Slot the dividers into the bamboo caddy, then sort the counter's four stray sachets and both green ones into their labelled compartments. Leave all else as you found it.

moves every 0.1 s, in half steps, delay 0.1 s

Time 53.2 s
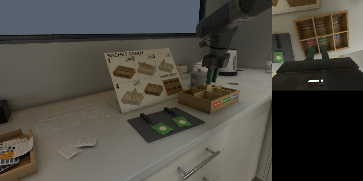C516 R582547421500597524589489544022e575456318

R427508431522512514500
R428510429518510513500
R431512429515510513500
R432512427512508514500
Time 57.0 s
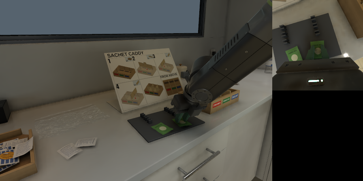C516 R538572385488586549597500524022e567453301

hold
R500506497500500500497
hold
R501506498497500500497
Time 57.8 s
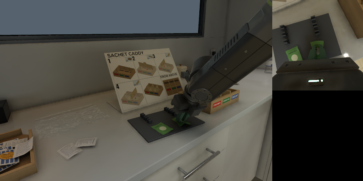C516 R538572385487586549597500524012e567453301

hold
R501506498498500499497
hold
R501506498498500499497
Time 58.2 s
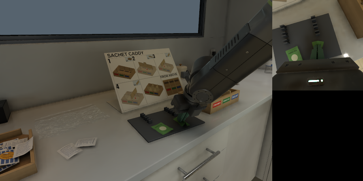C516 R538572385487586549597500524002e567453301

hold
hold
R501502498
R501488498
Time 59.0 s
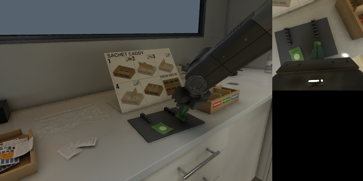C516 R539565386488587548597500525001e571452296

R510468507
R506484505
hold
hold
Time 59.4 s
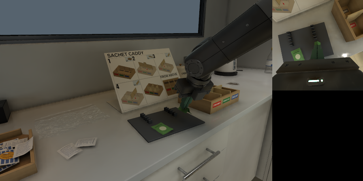C516 R541559387488587548597500525001e574451292

hold
hold
hold
hold
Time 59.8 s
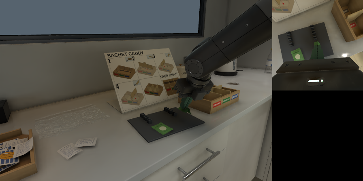C516 R541559387488587548597500524001e574451292

hold
hold
hold
hold
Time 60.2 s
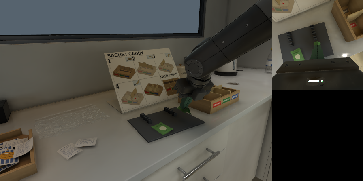C516 R541559387488587548597500524001e574451292

hold
hold
hold
hold
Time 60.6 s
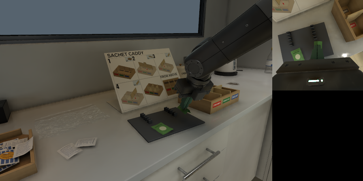C516 R541559387488587548597500524001e574451292

hold
hold
hold
hold
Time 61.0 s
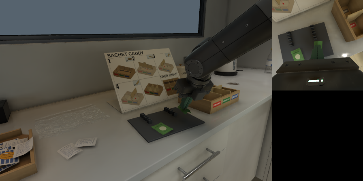C516 R541559387488587548597500524000e574451292

hold
hold
hold
hold
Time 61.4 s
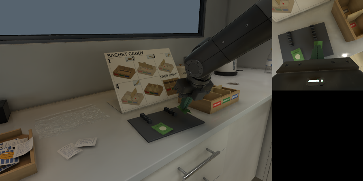C516 R541559387488587548597500524000e574451292

hold
hold
hold
hold
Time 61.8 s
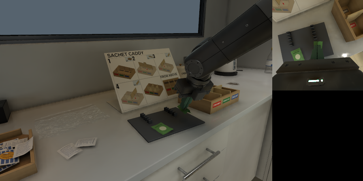C516 R541559387488587548597500524000e574451292

hold
hold
hold
hold
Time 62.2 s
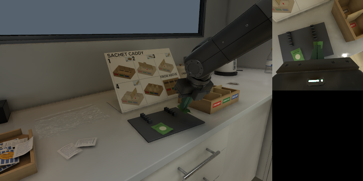C516 R541559387488587548597500524000e574451292

hold
hold
hold
hold
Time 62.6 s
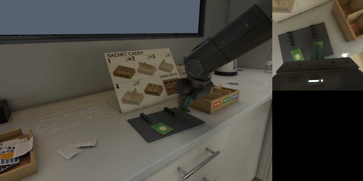C516 R541559387488587548597500524000e574451292

hold
hold
hold
hold
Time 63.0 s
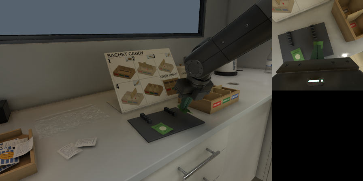C516 R541559387488587548597500524000e574451292

R502496501
R515482513504498501500
R531468528507496500500
R546454542509494502500
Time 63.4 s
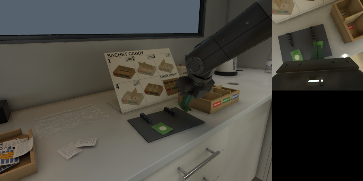C516 R543557389487586550597500526000e574451291

R555448550510492500500
R564448555510492500500
R567454557508494499500
R572464558505494496500
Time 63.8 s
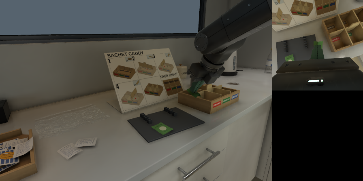C516 R556546401483582555595499531000e576451289

R575476560504492498500
R578490560503490500500
R579502558500490500500
R578508555500486500500
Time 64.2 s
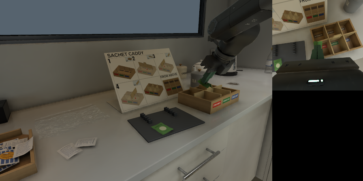C516 R572542414480581555593498537000e577452297

R578512553500482500500
R574524547499480502500
R565538540499480504500
R538560523500486503500
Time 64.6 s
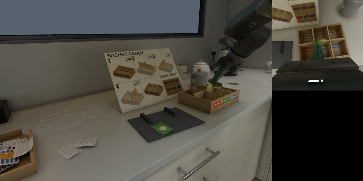C516 R587546424473581552588499548000e581455314

R511576506
R497570498
R498558499
R501546498
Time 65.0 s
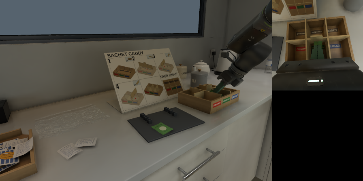C516 R592560428468581550585500553000e585459325

R500540497
R500522497
hold
hold
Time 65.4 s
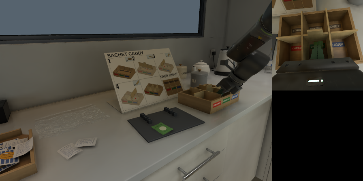C516 R592569428469581550585500553000e586461330

hold
hold
hold
R497498498
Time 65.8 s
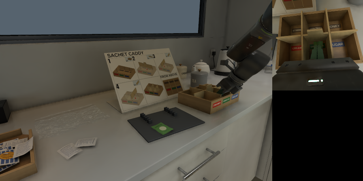C516 R592569428469581550585500553000e586461330

hold
hold
hold
hold
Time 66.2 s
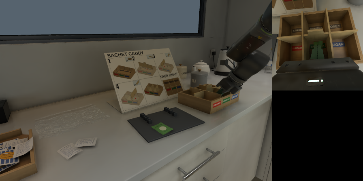C516 R592568428469581550585500553000e586461330

hold
hold
hold
R498498499500500500522
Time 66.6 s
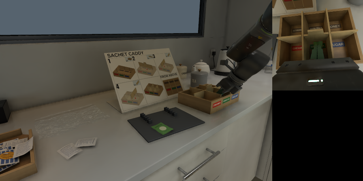C516 R592569428469581550585500553000e586461330

hold
hold
hold
hold
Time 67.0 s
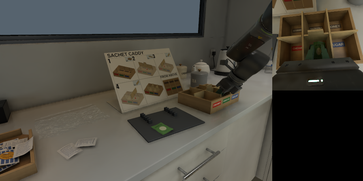C516 R592568428469581550585500553022e586461330

R500482497
R500454497
R495428494
R487414488
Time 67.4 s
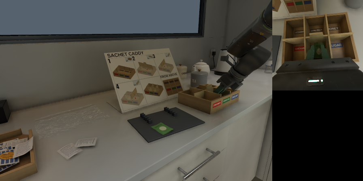C516 R592562427469581550585500553022e585460327

R463428470500502497500
R435458450501504496500
R419480435502502494500
R415488433501502496500
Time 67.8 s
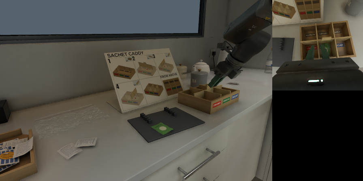C516 R582550419472581551586498551022e581455313

R414490431500502497500
R414492431
R413496429
R413500429
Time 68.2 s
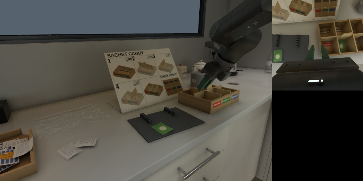C516 R563548404474582551586496550022e577452296

R415506430497498500500
R415512430
R415516430494498501500
R415516430494496501500
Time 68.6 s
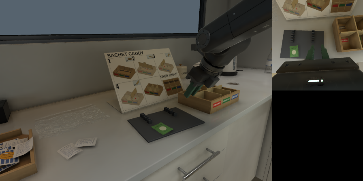C516 R545549389474582550586496551022e578451285

R417516431493496500500
R419516431492496501500
R430516441492496501500
R447514454493496500500
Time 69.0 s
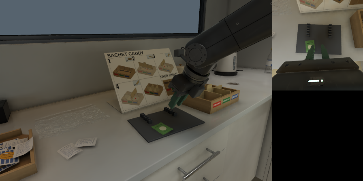C516 R528553374473585545585499553022e581451281

R467508471494496498500
R487504488
hold
hold
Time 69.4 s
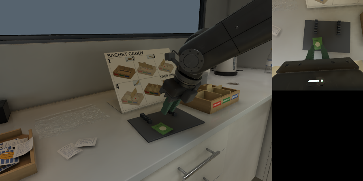C516 R522554369473587542584499555022e581451282

hold
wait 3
R502500501
hold
R500500500
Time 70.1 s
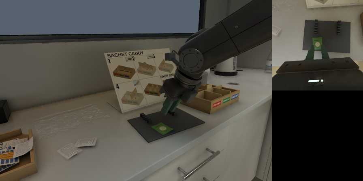C516 R522555369473587542583500555022e581451282

hold
R497504500
R493522510
R486540519
R482556524499502502500
